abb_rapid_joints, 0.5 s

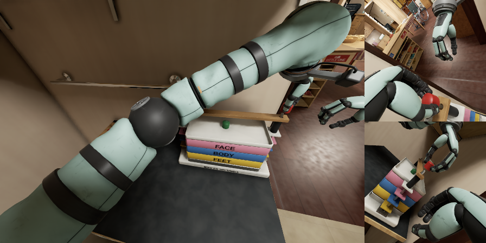R joints 73 64 -24 59 155 -109 -29, 623 -316 197, 5 34 -94, 21 91 35, 14, tips 13 26 105, 18 53 105, 3 53 105. L joints 115 8 -46 55 89 -100 61, 595 -177 265, 0 1 -100, -81 58 1, 18, tips 13 -24 105, 17 -54 105, 4 -54 106. Torso joints 131. Base. Head 14 24. Camera 235 20 485, 73 22 -64, 23 -97 -7
T_ROB_R: MoveAbsJ [73.3,64.2,-23.9,58.9,155.3,-108.9,-29.3], vmax, fine, tool0;
T_ROB_R: g_MoveTo 14.0;
T_ROB_R: Set_thumb [13.1,26.1,104.5];
T_ROB_R: Set_index [17.6,52.6,105.3];
T_ROB_R: Set_middle [3.0,52.8,105.4];
T_ROB_L: MoveAbsJ [115.1,8.3,-45.9,54.8,89.2,-100.0,61.2], vmax, fine, tool0;
T_ROB_L: g_MoveTo 17.5;
T_ROB_L: Set_thumb [12.9,-24.0,104.6];
T_ROB_L: Set_index [17.4,-54.1,105.5];
T_ROB_L: Set_middle [3.6,-54.2,105.8];
Set_torso [131.4];
Set_base [0.0,0.0,0.0];
Set_head [13.9,24.1];

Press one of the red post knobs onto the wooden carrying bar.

T_ROB_R: g_MoveTo 14.3;
T_ROB_R: Set_thumb [13.1,26.2,104.5];
T_ROB_R: Set_index [17.7,52.6,105.4];
T_ROB_R: Set_middle [2.8,53.3,104.7];
T_ROB_L: MoveAbsJ [114.8,8.7,-45.8,55.5,89.3,-100.3,61.5], vmax, fine, tool0;
T_ROB_L: g_MoveTo 2.3;
T_ROB_L: Set_thumb [13.5,-32.1,102.6];
T_ROB_L: Set_index [17.2,-49.6,104.7];
T_ROB_L: Set_middle [3.8,-49.7,104.0];
Set_head [13.7,24.2];
